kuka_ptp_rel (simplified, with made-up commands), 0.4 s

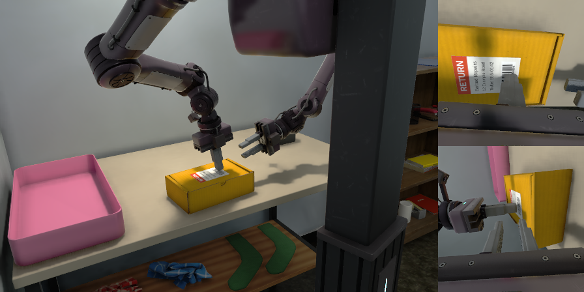R joints 39 58 -110 85 20 45 -48, 343 -142 115, 19 95 -26, -6 -25 -97, 25. L joints 53 14 -92 82 -64 -28 -42, 361 -47 87, -4 -17 -99, -20 -97 17, 0. Torso joints 932. Base. Camera -373 616 500, 70 -63 -33, -68 -73 -5

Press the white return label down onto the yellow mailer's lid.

R: PTP_REL {A1 0.00, A2 0.00, A3 0.06, A4 -0.14, A5 -0.02, A6 0.15, A7 0.11}
L: PTP_REL {A1 -0.63, A2 -0.73, A3 -0.60, A4 -1.85, A5 1.41, A6 0.11, A7 -1.32}
L: GRIP(1.8)
